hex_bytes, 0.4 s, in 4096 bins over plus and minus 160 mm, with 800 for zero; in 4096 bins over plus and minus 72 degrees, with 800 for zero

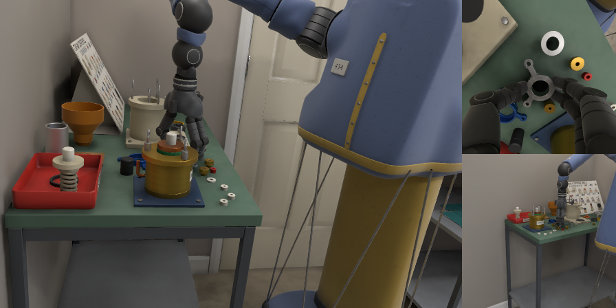R -93 370 1010, 1 100 0, 85 -1 -52, 41, tips 0 -31 176, 15 32 178, -15 33 178. Camera 400, 4 33 94, 99 -13 0

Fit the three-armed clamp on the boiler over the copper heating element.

7658643C8809800849D3E800800800800800800800800800
